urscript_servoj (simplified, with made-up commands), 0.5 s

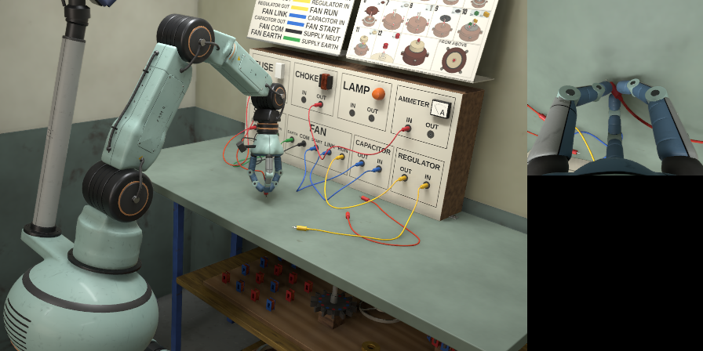R joints -4 11 102 -13 64 -44, 422 -18 40, -14 -19 -97, 57 79 -24, 9, tips 0 -13 144, 11 5 145, -11 5 145. Torso joints 101. Base. Camera -693 -1108 630, 67 66 -34, 72 -69 7
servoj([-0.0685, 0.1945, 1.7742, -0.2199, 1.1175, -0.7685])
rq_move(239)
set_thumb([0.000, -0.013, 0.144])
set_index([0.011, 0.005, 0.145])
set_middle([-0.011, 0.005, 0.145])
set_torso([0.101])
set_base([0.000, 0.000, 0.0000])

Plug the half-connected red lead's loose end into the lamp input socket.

servoj([-0.0792, 0.1926, 1.7140, -0.2488, 1.1844, -0.8084])
rq_move(255)
set_thumb([0.000, -0.007, 0.141])
set_index([-0.004, 0.000, 0.137])
set_middle([0.005, -0.001, 0.137])
set_base([0.000, 0.000, -0.0001])
